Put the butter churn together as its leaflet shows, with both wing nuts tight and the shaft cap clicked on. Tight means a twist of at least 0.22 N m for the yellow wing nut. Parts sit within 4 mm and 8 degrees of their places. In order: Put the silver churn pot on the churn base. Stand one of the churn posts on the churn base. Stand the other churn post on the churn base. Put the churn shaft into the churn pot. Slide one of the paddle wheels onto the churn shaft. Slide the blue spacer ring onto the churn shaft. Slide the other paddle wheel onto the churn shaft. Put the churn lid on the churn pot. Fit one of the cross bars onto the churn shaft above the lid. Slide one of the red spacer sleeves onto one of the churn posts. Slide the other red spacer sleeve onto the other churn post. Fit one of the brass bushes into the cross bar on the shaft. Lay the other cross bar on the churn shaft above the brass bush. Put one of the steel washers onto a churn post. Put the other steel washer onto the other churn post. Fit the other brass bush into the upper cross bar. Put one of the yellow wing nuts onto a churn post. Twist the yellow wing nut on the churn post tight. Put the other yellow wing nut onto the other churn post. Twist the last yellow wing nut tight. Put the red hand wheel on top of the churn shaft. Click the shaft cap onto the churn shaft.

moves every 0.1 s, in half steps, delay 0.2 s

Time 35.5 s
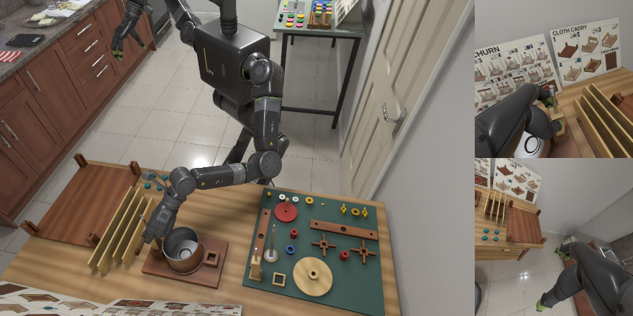C548 R382650543500600500426500433096t515488623i521606624m504606625r487607622l472604602e410617636 L420715369452587511522499597020t515472624i523437625m507437625r490458556l478458551e516696421

L502510499
L500512500
L500512500
L500510500
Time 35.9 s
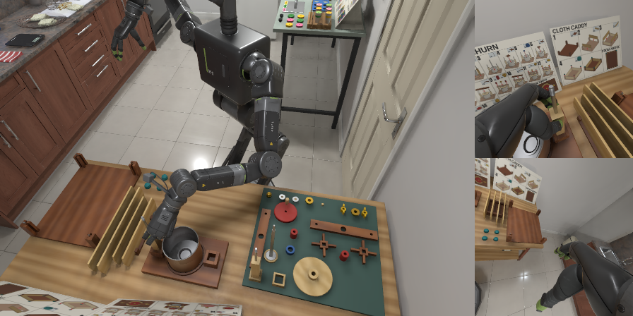C548 R382650543500600500426500433096t515488623i521606624m504606625r487607622l472604602e410617636 L420718368452587511522499598020t515472624i523437625m507437625r490458556l478458551e517697422

L500510500
L500512500
L500512500
L502510499
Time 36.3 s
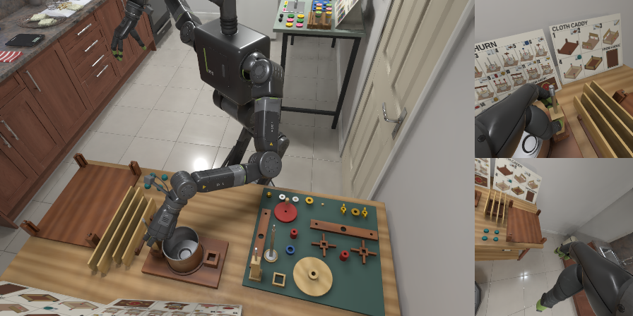C548 R382650543500600500426500433096t515488623i521606624m504606625r487607622l472604602e410617636 L419720368452587511522499597020t515472624i523437625m507437625r490458556l478458551e517698422

L502510499
L502508499
hold
L500500500
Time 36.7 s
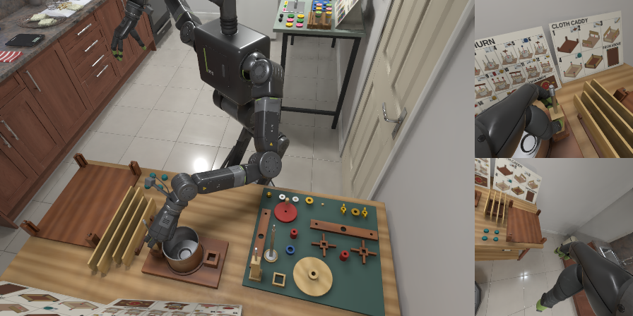C548 R382650543500600500426500433096t515488623i521606624m504606625r487607622l472604602e410617636 L420723368452587511522499597020t515472624i523437625m507437625r490458556l478458551e517699423

hold
hold
L502500499
hold
hold
L500502500
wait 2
Lt503476492i498513495m499513494r500499500
Lt501489497i499506498m499506497
Lt500501500i500499500m500499500r500501500
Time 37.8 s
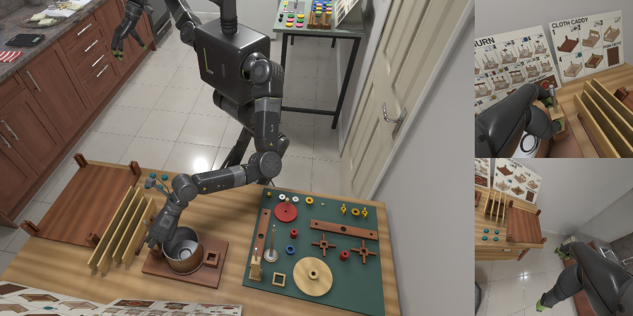C548 R382650543500600500426500433096t515488623i521606624m504606625r487607622l472604602e410617636 L420723369452587511522500598020t515472624i523437625m507437625r490458556l478458551e517699423

Lr500501500
Lt500501500i500498500m500498500
Lt500501500i500498500m500498500
Lt500503500i500496500m500496500
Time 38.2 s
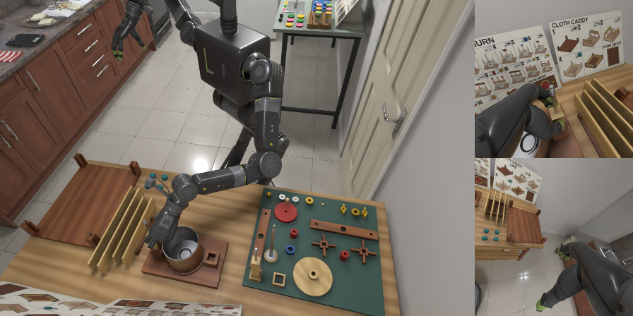C548 R382650543500600500426500433096t515488623i521606624m504606625r487607622l472604602e410617636 L420723369452587511522499597024t515475624i523435626m507435625r490458556l478458551e517699423

Lt500509500i500490500m500490500r500500503l501502502
L502498499t500512500i500487500m500487500r500501504l500501503
Lt500508500r500501507l500501504
Ll500501503
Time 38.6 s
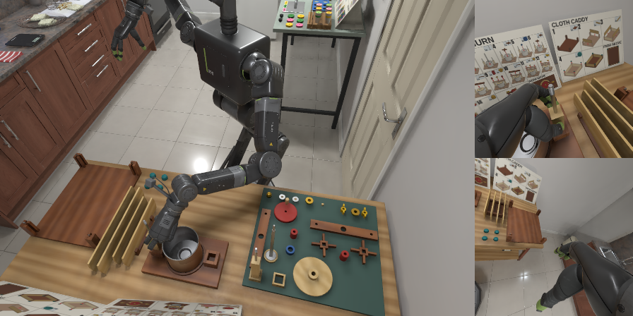C548 R382650543500600500426500433096t515488623i521606624m504606625r487607622l472604602e410617636 L420724369452587511522499597041t515482624i524426626m507426625r490459559l478459553e517699423

Lr500500504l501502504
Lr500500502
Lr500500502l501501503
L500498500
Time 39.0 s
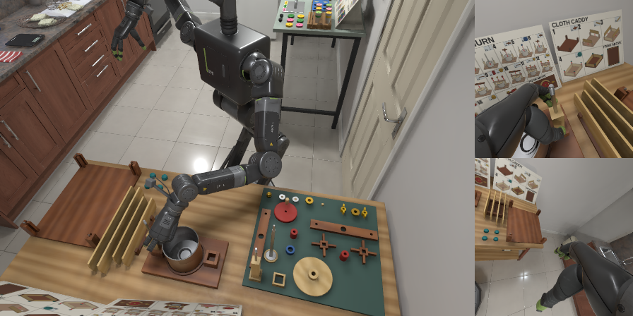C548 R382650543500600500426500433096t515488623i521606624m504606625r487607622l472604602e410617636 L420723369452587511522499598050t515486624i524421626m507421625r490460566l479461559e517699423

Lr500500501
L500496500l500500501
L500484500
L502466499
L502438499
L499410498
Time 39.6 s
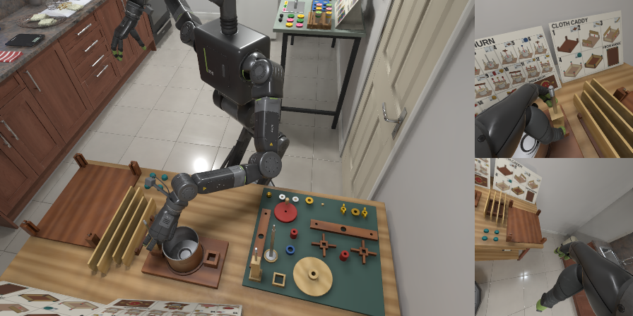C548 R382650543500600500426500433096t515488623i521606624m504606625r487607622l472604602e410617636 L420721369452587511522499598050t515486624i524421626m507421625r490460566l479461559e517698423

L500392500
L500386500
L506400498e490458473
L512420496
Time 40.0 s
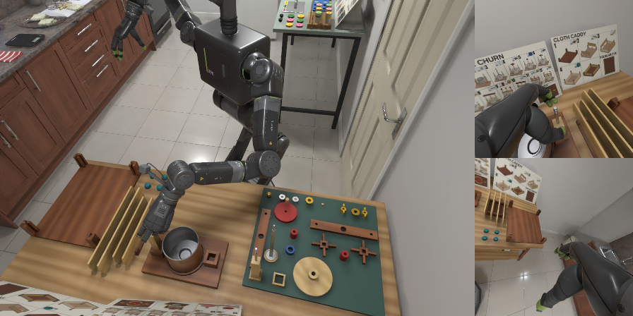C548 R382650543500600500426500433096t515488623i521606624m504606625r487607622l472604602e410617636 L420699369452587511522500598050t515486624i524421626m507421625r490460566l479461559e514692418

L536452489
L560474484
L589490476
L604496473501502502500
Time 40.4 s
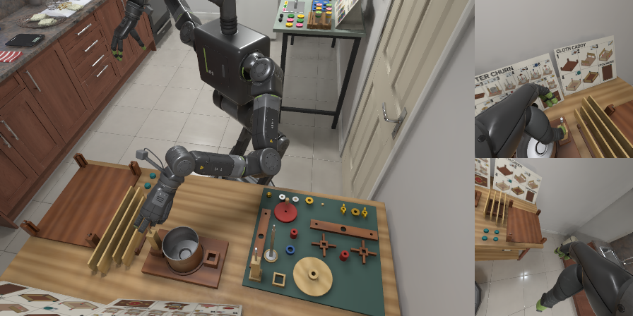C548 R382650543500600500426500433096t515488623i521606624m504606625r487607622l472604602e410617636 L426690367452587511522500598050t515486624i524421626m507421625r490460566l479461559e517687415

L613498469
L616500469
L616498469
L613500469
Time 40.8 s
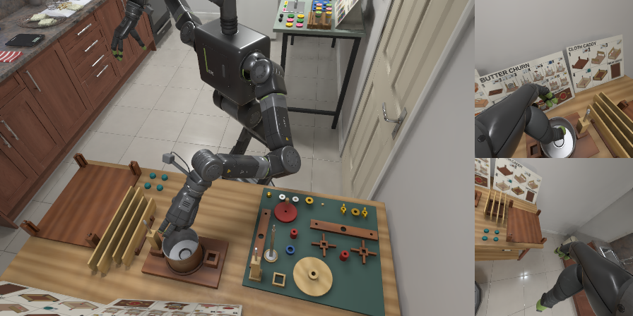C548 R382650542500600500426500433096t515488623i521606624m504606625r487607622l472604602e410617636 L450690361452587512523499597050t515486624i524421626m507421625r490460566l479461559e536686416

L611498470
L611500470
L613498469500502500500
L613500469
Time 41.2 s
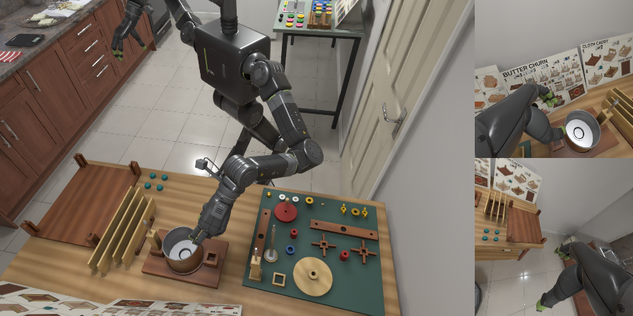C548 R382650543500600500426500433096t515488623i521606624m504606625r487607622l472604602e410617636 L469690356452587512523499597050t515486624i524421626m507421625r490460566l479461559e554682420

L613500469
L613500469500500500500
L605500472
L590504475
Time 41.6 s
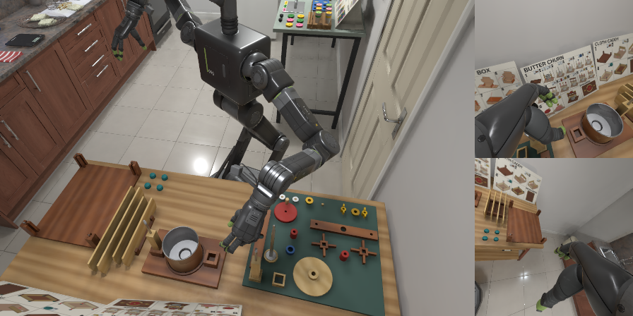C548 R382650543500600500426500433096t515488623i521606624m504606625r487607622l472604602e410617636 L495690349451586512524500597050t515486624i524421626m507421625r490460566l479461559e565679425

L566514483
L539522489
L517520496
L503510498
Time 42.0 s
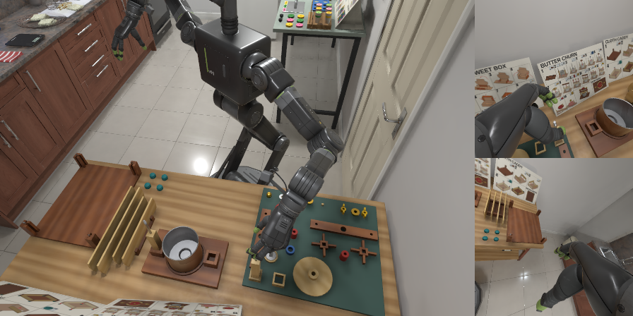C548 R383650543500600500426500433096t515488623i521606624m504606625r487607622l472604602e410617636 L507692346451586512524500597050t515486624i524421626m507421625r490460566l479461559e568681429

hold
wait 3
L494498499
L493496500
hold
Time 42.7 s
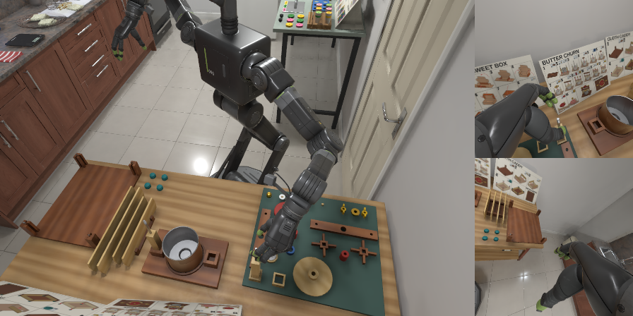C548 R382650543500600500426500433096t515488623i521606624m504606625r487607622l472604602e410617636 L507694346451586512524500597050t515486624i524421626m507421625r490460566l479461559e568682429

hold
hold
L497512500
L496528498
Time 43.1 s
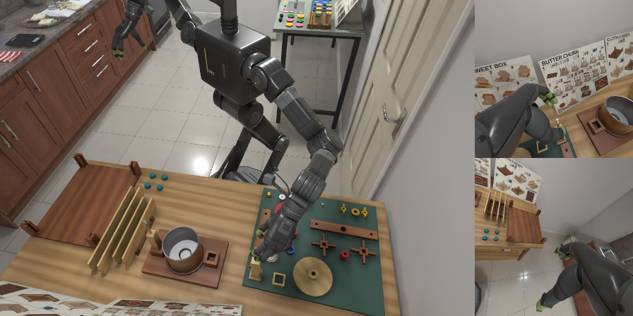C548 R382650543500600500426500433096t515488623i521606624m504606625r487607622l472604602e410617636 L507693346451586512524500597050t515486624i524421626m507421625r490460566l479461559e568682429

L496548498
L497558500
L498566501
L497566500
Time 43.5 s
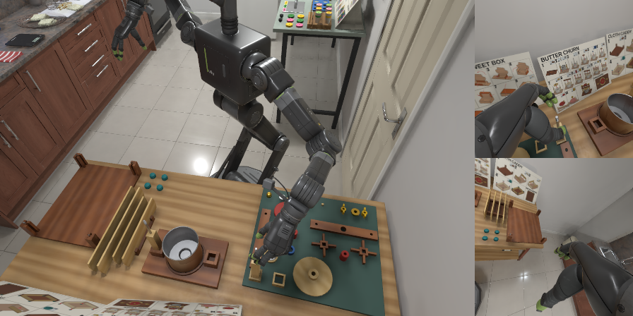C548 R382650543500600500426500433096t515488623i521606624m504606625r487607622l472604602e410617636 L507701346451586512524500597050t515486624i524421626m507421625r490460566l479461559e567685431

L497568500
L497568500
L499566498
L499562498
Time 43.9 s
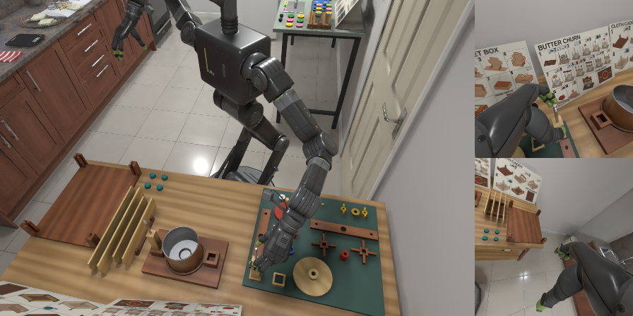C548 R382650543500600500426500433096t515488623i521606624m504606625r487607622l472604602e410617636 L507715346451586512524500597050t515486624i524421626m507421625r490460566l479461559e565691434

L497552500
L497536500
L497518500
hold
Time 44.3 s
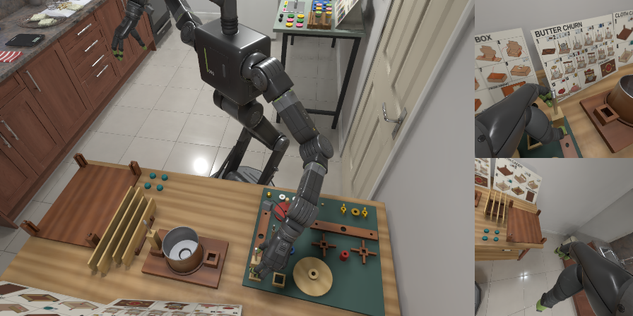C548 R382650543500600500426500433096t515488623i521606624m504606625r487607622l472604602e410617636 L507725346451586512524500597050t515486624i524421626m507421625r490460566l479461559e563695436

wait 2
Lt500495500i500505500m500505500
hold
Lt500495500i500505500m500505500
Lt500496500i500506500m500505500
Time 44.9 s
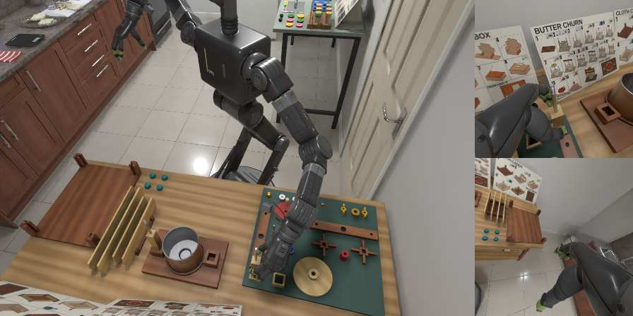C548 R382650543500600500426500433096t515488623i521606624m504606625r487607622l472604602e410617636 L507726346451586512524500597043t515483624i524424626m507424625r490460566l479461559e563696436

Lt500496500i500506500m500505500
Li500506500m500505500
Lt500496500i500506500m500505500
Lt499496500i500506500m500505500
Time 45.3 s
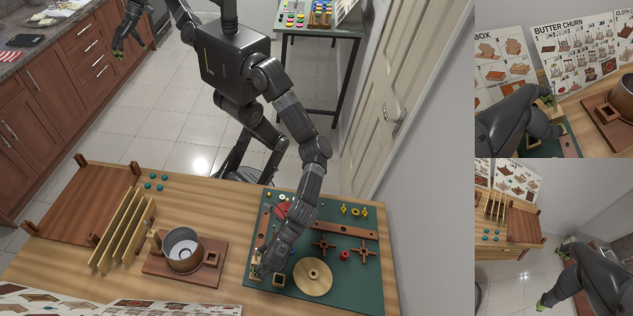C548 R382650543500600500426500433096t515488623i521606624m504606625r487607622l472604602e410617636 L507726346451586512524500597034t515479624i524430626m507430625r490460566l479461559e563695436

Lt499496500i500506500m500505500
Lt500496500i500506500m500505500
Lt500501500i500501500m500505500
Lt500498499i500502499m500501499
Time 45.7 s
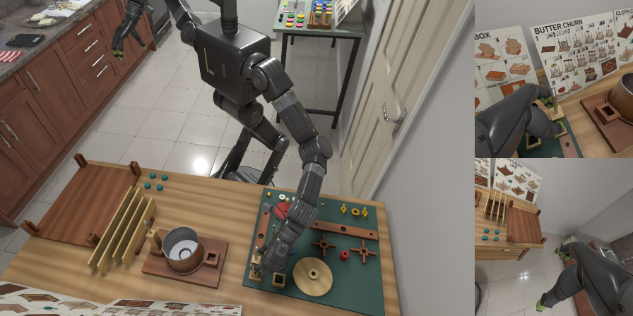C548 R382650543500600500426500433096t515488623i521606624m504606625r487607622l472604602e410617636 L507726346451586512524500597024t515475624i524437626m507435625r490460566l479461559e563695436

Lt501487497i499507498m499504498r500500499l500499499
Lt502476493i498512496m499508496r500500497l501500497
Lt503470490i498515495m499512495
Lt503472490r500500497l501499497
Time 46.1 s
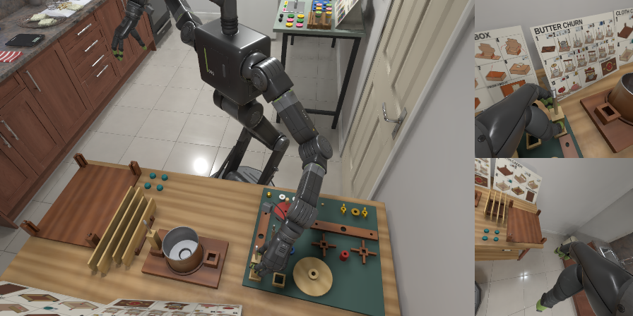C548 R382650543500600500426500433096t515488623i521606624m504606625r487607622l472604602e410617636 L507726346451586512524500597022t515474624i524438626m506437625r490460565l478461559e563695436

Li498516494m500513494r500500497l501499497
Li497516494
Lr500500497l500500498
hold
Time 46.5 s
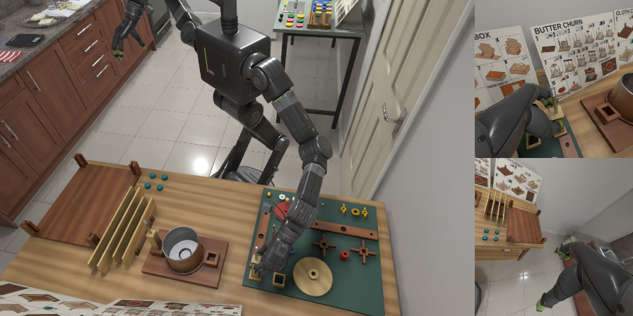C548 R382650543500600500426500433096t515488623i521606624m504606625r487607622l472604602e410617636 L507726346451586512524500597020t515473624i525438626m507437625r490460561l479460555e563696436

Lr500499497l500500498
L497496500
L497480500
L497458500r500499498l500499499
L499428498
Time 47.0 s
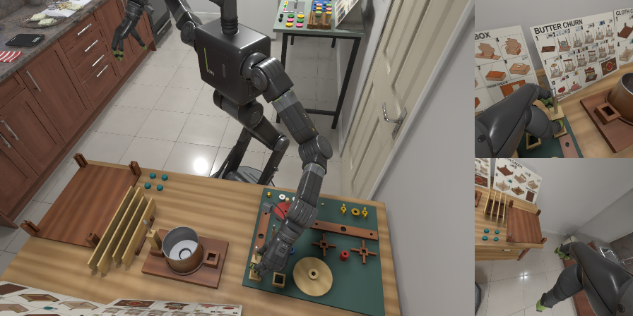C548 R382650543500600500426500433096t515488623i521606624m504606625r487607622l472604602e410617636 L507725346451586512524500597020t515473624i524438626m507437625r490459558l479460552e563695436

L498410501
L494410502
L485426506t504473490r499499499l500499499e511468485
L465456510e504480488
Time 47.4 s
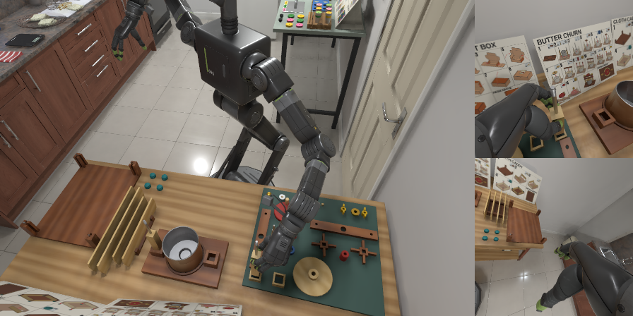C548 R382650542500600500426500433096t515488623i521606624m504606625r487607622l472604602e410617636 L507712346451586512523500597020t515473624i524438626m507437625r490458556l478459551e566690433

L444478518500498500500
L418498526
L400504532
L389510534
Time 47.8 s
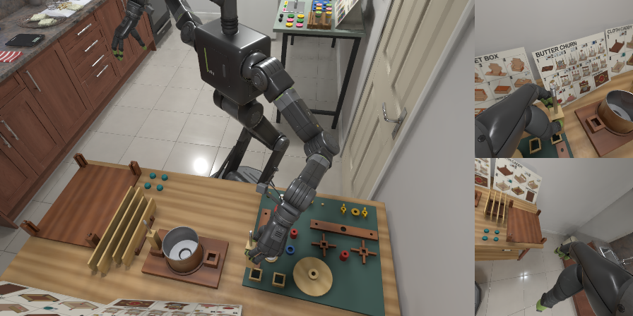C548 R382650543500600500426500433096t515488623i521606624m504606625r487607622l472604602e410617636 L499704348451587511523500597020t515473624i524438626m507437625r490457556l478458551e565688431

L391510536500498500500
L401512533
L416514527
L442522519
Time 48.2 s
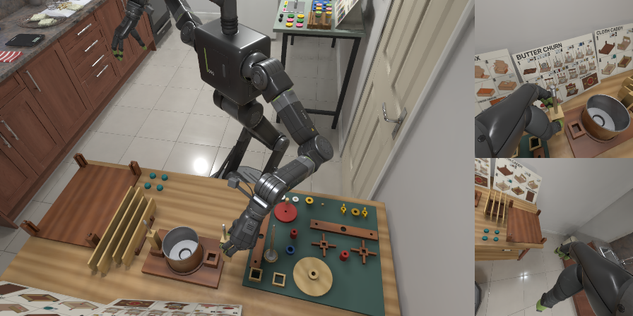C548 R382650543500600500426500433096t515488623i521606624m504606625r487607622l472604602e410617636 L479706355451587511522500598020t515473624i524438626m507437625r490457556l478458551e558691428

L468524510
L488518504
hold
hold
